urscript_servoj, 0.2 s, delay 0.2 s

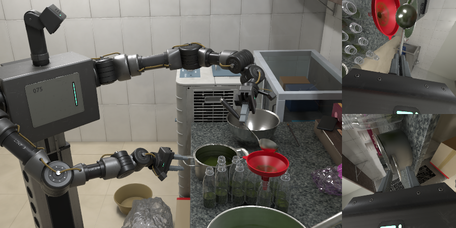R joints 51 -14 -86 70 -13 -19 -33, 449 355 919, 23 90 -38, -15 -35 -92, 38. L joints 104 55 -104 54 -47 57 -42, 680 438 1164, 41 -77 -49, 13 -49 86, 5. Torso joints 772. Camera 1372 -499 1728, -69 59 -42, 67 75 -3
servoj([0.8948, -0.2499, -1.4971, 1.2194, -0.2219, -0.3297, -0.5734]) # right
rq_move(168) # right
servoj([1.8082, 0.9556, -1.8098, 0.9512, -0.8175, 0.9877, -0.7396]) # left
rq_move(244) # left
set_torso([0.772])

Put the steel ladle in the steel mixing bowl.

servoj([0.9153, -0.0416, -1.4470, 1.5987, -0.3347, -0.5192, -0.4653]) # right
servoj([2.0400, 0.8249, -2.0552, 0.9657, -1.0089, 0.8637, -0.8074]) # left
rq_move(255) # left
